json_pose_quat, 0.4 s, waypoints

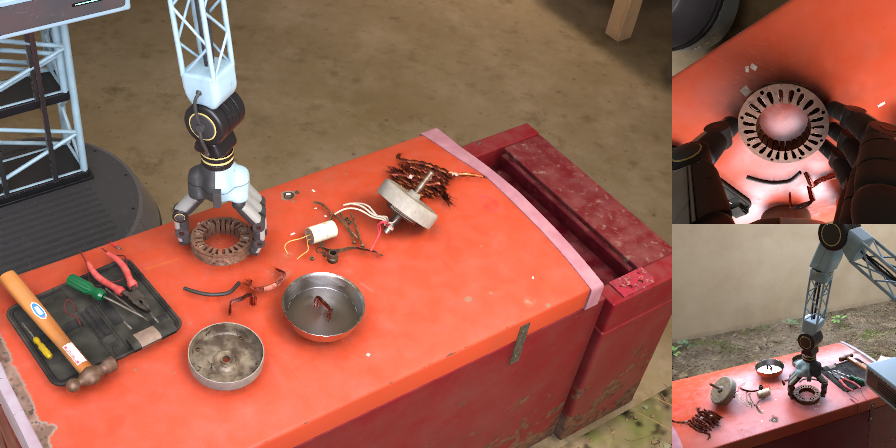R 575 227 22, 7 0 -100, 49 87 4, 117, tips 0 -72 175, 30 63 178, 0 68 178, -30 62 178. Camera 1778 -366 1324, -59 42 -69, 53 85 7
{"arm": {"position": [0.575, 0.227, 0.022], "rotation": [0.034, 0.256, 0.966, 0.009], "gripper": 0.117, "thumb": [0.000, -0.072, 0.175], "index": [0.030, 0.063, 0.178], "middle": [0.000, 0.068, 0.178], "ring": [-0.030, 0.062, 0.178]}}

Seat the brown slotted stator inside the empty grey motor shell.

{"arm": {"gripper": 0.099, "thumb": [0.000, -0.024, 0.172], "index": [0.030, 0.039, 0.177], "middle": [0.000, 0.039, 0.178], "ring": [-0.030, 0.038, 0.178]}}
